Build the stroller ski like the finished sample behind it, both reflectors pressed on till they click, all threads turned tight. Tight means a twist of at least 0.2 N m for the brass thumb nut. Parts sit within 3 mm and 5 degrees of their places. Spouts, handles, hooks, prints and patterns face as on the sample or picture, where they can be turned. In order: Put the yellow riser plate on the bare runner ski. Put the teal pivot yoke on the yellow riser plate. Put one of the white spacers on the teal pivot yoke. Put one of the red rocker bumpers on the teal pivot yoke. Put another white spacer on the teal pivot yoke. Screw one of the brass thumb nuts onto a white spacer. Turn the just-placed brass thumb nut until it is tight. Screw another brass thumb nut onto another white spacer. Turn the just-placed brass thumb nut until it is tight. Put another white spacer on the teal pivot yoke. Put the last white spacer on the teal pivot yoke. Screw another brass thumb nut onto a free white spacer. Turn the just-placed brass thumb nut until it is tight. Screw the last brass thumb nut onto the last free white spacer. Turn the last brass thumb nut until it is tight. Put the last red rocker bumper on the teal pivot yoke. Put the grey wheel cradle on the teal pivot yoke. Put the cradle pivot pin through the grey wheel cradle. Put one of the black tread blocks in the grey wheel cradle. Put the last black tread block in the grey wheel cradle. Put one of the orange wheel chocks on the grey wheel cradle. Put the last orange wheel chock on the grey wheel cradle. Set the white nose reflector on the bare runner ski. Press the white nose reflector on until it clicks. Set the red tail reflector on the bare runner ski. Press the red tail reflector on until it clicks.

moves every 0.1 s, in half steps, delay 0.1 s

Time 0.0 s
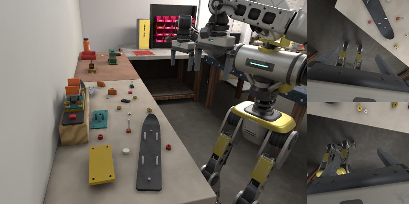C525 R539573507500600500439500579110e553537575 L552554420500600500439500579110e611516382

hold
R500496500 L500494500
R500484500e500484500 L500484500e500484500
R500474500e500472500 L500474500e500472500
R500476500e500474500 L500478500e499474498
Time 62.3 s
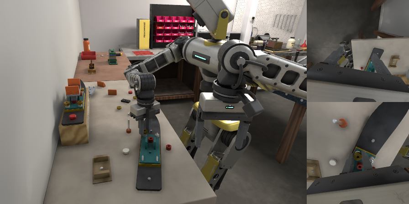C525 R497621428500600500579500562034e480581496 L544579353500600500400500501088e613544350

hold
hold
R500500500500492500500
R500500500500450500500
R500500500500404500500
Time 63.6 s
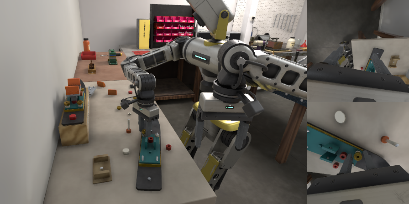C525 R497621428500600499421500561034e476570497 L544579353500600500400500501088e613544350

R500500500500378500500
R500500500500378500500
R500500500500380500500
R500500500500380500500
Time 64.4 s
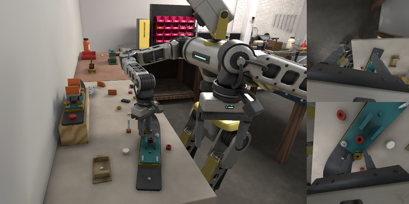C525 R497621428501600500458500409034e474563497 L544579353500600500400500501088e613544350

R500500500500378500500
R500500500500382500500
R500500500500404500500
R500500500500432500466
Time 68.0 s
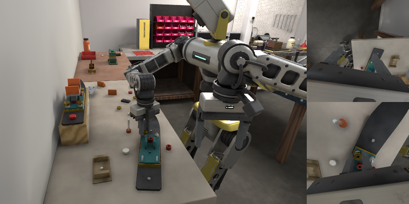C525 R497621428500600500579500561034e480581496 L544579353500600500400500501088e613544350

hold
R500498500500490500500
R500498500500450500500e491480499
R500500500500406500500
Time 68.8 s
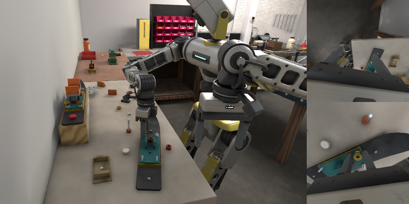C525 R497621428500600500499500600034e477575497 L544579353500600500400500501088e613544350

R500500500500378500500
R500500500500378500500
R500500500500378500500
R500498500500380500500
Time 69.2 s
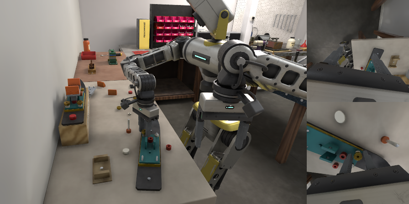C525 R497621428500600500421500561034e476570497 L544579353500600500400500501088e613544350

R500500500500380500500
R500500500500378500500
R499500498500378500500e495478497
R500500500500378500500
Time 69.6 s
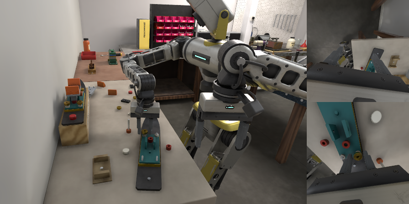C525 R497621428500600499403500476034e475566497 L544579353500600500400500501088e613544350

R500500500500378500500
R502500499500378500500
R500500500501378502500
R500500500501378502500e497484499
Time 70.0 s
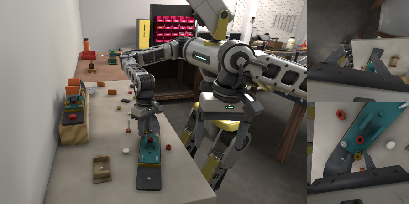C525 R497621428501600500458500409034e474563497 L544579353500600500400500501088e612544350

R500500500500378500500
R500500500500384500500
R500500500500406500500
R500500500500432500466
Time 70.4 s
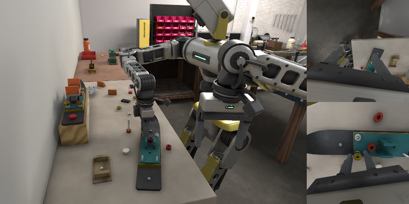C525 R497621428500600500542500409034e474561496 L544579353500600500400500501088e612544350

R500500500500464500500
R500500500500488500500
hold
R500500500500508500500
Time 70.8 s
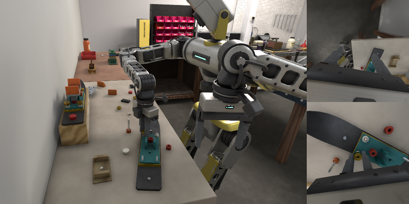C525 R497621428500600500562500421024e474561496 L544579353500600500400500501088e612544350

R500500500500550500500e500498500
R500500500500596500500
R500500500500618500500
R500500500500620500500
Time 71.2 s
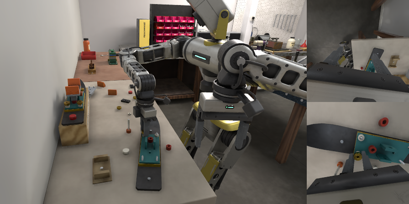C525 R497621428500600500519500402024e474562496 L544579353500600500400500501088e613544350

R500500500500620500500e501508502
R500500500498622501500
R500500500498622501500
R500500500500622500500
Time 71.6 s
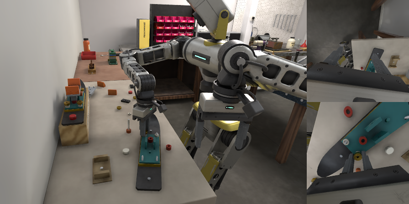C525 R497621428500600500436500424024e474564497 L544579353500600500400500501088e613544350

R500500500500622500500
R500500500498622501500e503512501
R500500500498622501500
R500500500500622500500
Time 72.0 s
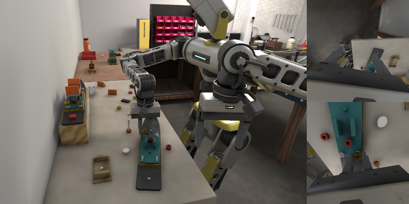C525 R497621428500600500400500503024e475568497 L544579353500600500400500501088e613544350

R500500500500622500500
R500500500500622500500e504516501
R500500500500622500500
R500500500500622500500
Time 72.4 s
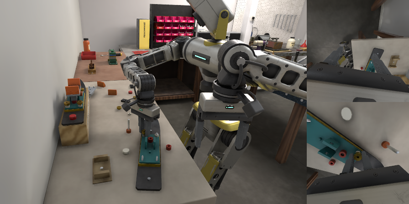C525 R497621428500600500440500580024e476572497 L544579353500600500400500501088e613544350

R500500500500622500500
R500500500500620500500
R500500500500620500500e508520499
R502500499500618500500
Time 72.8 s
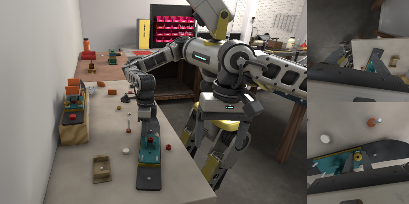C525 R497621428500600500525500597024e478577497 L544579353500600500400500501088e612544350

R502500499500596500500
R502500499500568500500
R500500500500536500500
hold
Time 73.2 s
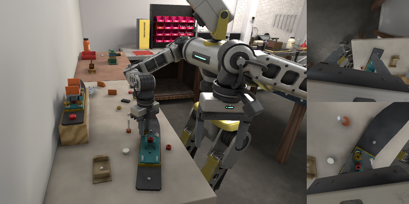C525 R497621428500600500577500563024e480580496 L544579353500600500400500501088e612544350

R500500500500502500500
hold
hold
R500500500500500500511
hold
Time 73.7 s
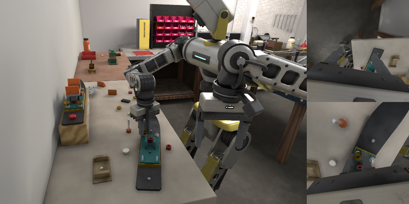C525 R497621428500600500579500562024e480581496 L544579353500600500400500501088e612544350

hold
hold
R500500500500492500500
R500500500500450500500
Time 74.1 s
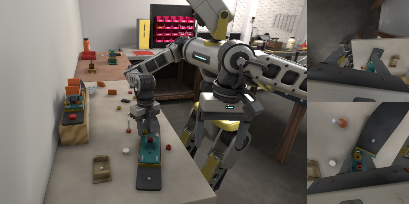C525 R497621428500600500578500562035e480580496 L544579353500600500400500501088e612544350

R500500500500404500500e488474502
R500500500500382500500
R500500500500380500500
R500500500500380500500
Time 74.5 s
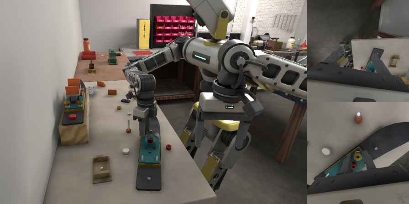C525 R497621428500600500521500598035e478575497 L544579353500600500400500501088e613544350

R500500500500378500500e490474501
R500500500500378500500
R500500500500378500500
R500500500500378500500
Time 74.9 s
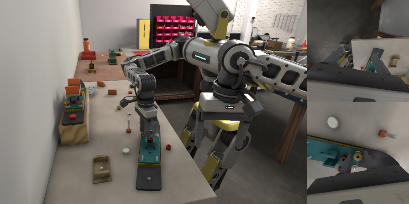C525 R497621428500600500437500577035e476571497 L544579353500600500400500501088e613544350

R500500500500378500500
R500500500500378500500e494478500
R500500500500380500500
R500500500500380500500
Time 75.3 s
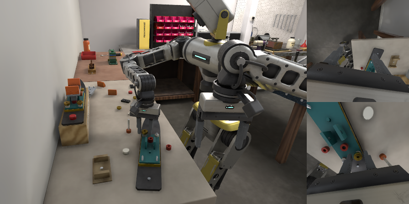C525 R497621428500600499400500498035e475567497 L544579353500600500400500501088e613544350

R500500500500378500500
R499500498500378500500
R500500500500378500500e497480497
R500500500501378502500
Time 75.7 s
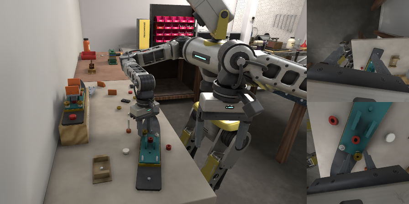C525 R497621428501600500439500421035e474563497 L544579353500600500400500501088e613544350

R500498500501378502500
R502500499500378500500
R500500500500384500500
R498500501500406500500
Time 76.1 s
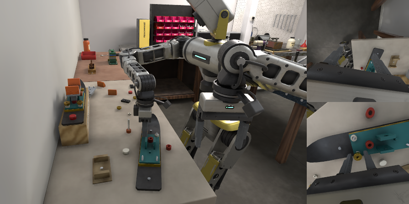C525 R497621428500600500524500403035e474561496 L544579353500600500400500501088e613544350

R500500500500432500466
R500500500500462500500
hold
hold
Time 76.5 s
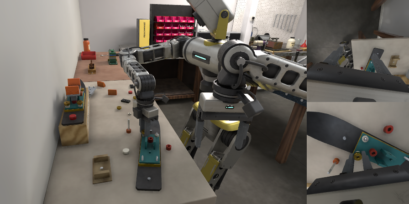C525 R497621428500600500562500422023e474560496 L544579353500600500400500501088e613544350

R500500500500510500500
R500500500500550500500e499498503
R500500500500596500500
R500500500500618500500
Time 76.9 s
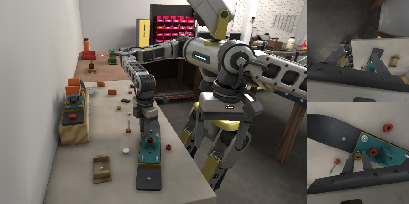C525 R497621428500600500541500409023e474561496 L544579353500600500400500501088e613544350

R500500500500620500500
R500500500500620500500e501508502
R500500500500622500500
R500500500500622500500
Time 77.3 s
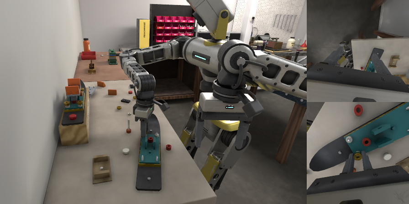C525 R497621428500600500455500411023e474563496 L544579353500600500400500501088e613544350

R500500500498622501500
R500500500498622501500
R500500500500622500500e503512501
R500500500500622500500
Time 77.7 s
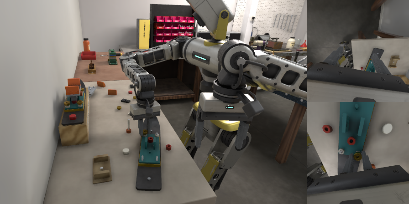C525 R497621428500600500402500481023e475567497 L544579353500600500400500501088e612544350

R500500500500622500500
R500500500500622500500
R500500500500622500500
R500500500500622500500e506518500
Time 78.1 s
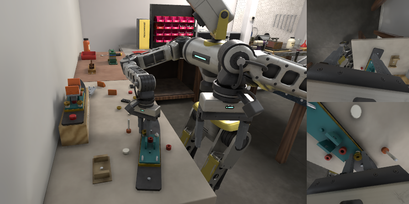C525 R497621428500600500424500565023e476571497 L544579353500600500400500501088e612544350

R500500500500622500500
R500500500500622500500
R500500500500620500500e508520499
R500500500500620500500
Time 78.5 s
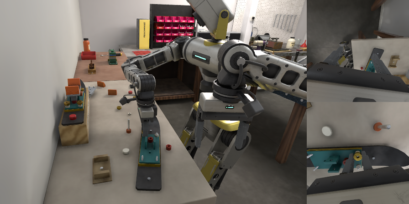C525 R497621428500600500503500600023e478575497 L544579353500600500400500501088e613544350

R500500500500618500500
R500500500500596500500
R500500500500568500500
R500500500500536500500
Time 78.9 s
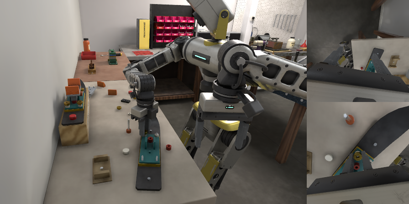C525 R497621428500600500572500570023e480580497 L544579353500600500400500501088e613544350

hold
R500500500500502500500
hold
hold
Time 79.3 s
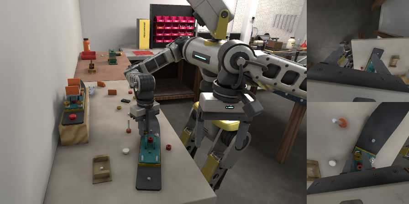C525 R497621428500600500579500562023e480580497 L544579353500600500400500501088e613544350

R500500500500500500511
hold
hold
hold
R500500500500492500500e496492499
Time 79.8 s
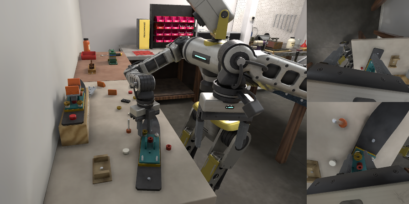C525 R497621428500600500579500562034e480580497 L544579353500600500400500501088e613544350

R500500500500450500500e490482501
R500500500500404500500
R500500500500384500500
R500500500500380500500
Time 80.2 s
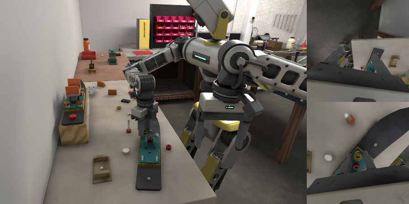C525 R497621428500600500542500591034e478576497 L544579353500600500400500501088e613544350

R500500500500378500500
R500500500500378500500e490472501
R500500500500378500500
R500500500500378500500
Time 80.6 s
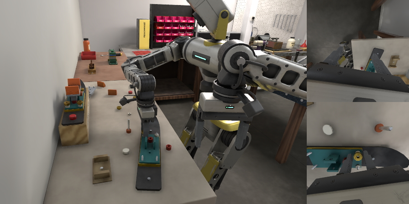C525 R497621428500600500456500590034e476571497 L544579353500600500400500501088e613544350

R500500500500378500500
R500500500500378500500
R500500500500380500500
R500500500500380500500e494478500
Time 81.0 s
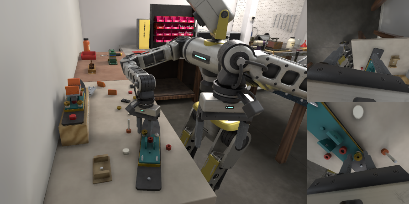C525 R497622428500600500402500521034e475568497 L544579353500600500400500501088e613544350

R500500500500378500500
R500498500500378500500
R500498500500378500500
R500500500500378500500
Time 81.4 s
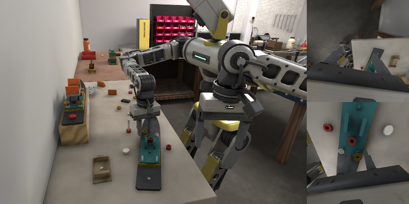C525 R497621428501600499423500436034e474564497 L544579353500600500400500501088e613544350

R500500500500378500500e498482494
R502500499500378500500
R500500500500378500500
R500500500500380500500
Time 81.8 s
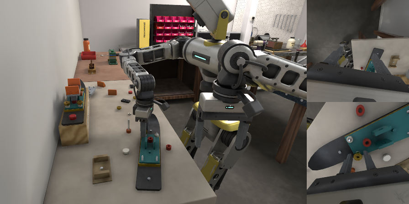C525 R497621428501600500502500400034e474561496 L544579353500600500400500501088e612544350

R500500500500380500500
R500500500500378500500e499482496
R500500500500378500500
R500500500500380500500
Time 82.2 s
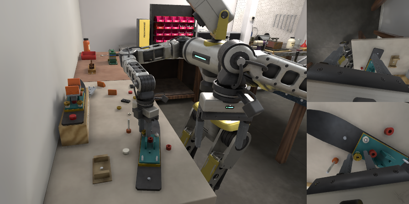C525 R497621428500600501579500439034e474558495 L544579353500600500400500501088e612544350

R500500500500394500500
R498500501500414500500
R500500500500450500500
R500500500500482500500
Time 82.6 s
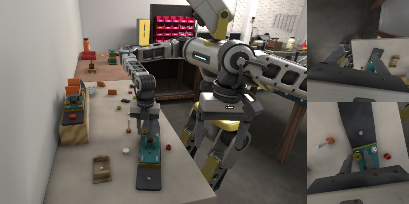C525 R497622428500600501600500506034e474558495 L544579353500600500400500501088e613544350

hold
hold
R500500500500500500466
hold
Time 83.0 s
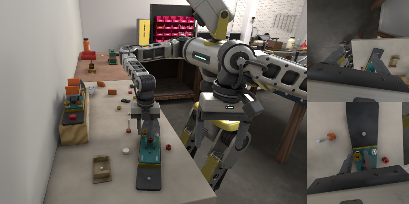C525 R497621428500600501600500509029e474558495 L544579353500600500400500501088e613544350

hold
hold
R500500500500502500500
R500500500500512500500
R500500500500528500500
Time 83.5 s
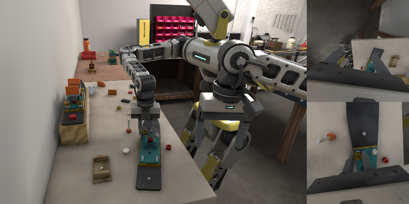C525 R497621428500600501600500506024e474558495 L544579353500600500400500501088e613544350

R500500500500564500500
R500500500500600500500e499506504
R500500500498618501500
R500500500498622501500e499506504
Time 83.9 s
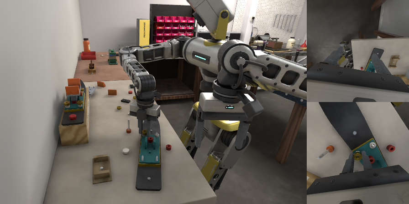C525 R497621428500600501583500445024e474559496 L544579353500600500400500501088e613544350

R500500500500622500500
R500500500500622500500
R500500500500622500500
R500500500500622500500e501508502
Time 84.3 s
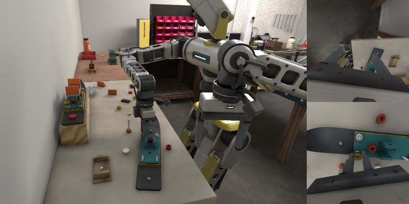C525 R497621428500600500508500400024e474562496 L544579353500600500400500501088e613544350

R502500499500622500500
R502500499498622501500
R500500500498620501500
R499502498498620501500e503512501
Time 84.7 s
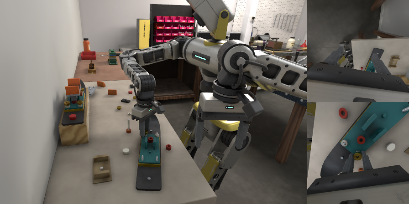C525 R497622428500600500427500431024e474565497 L544579353500600500400500501088e613544350

R499502498498622501500
R499502498498622501500
R499502498500622500500
R500504500500622500500e504518501
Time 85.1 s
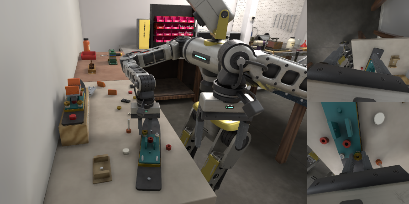C525 R497622428500600500401500514024e475568497 L544579353500600500400500501088e613544350

R500506500500622500500
R500508500500622500500
R500510500500622500500e506522500
R498512501500622500500e506520500
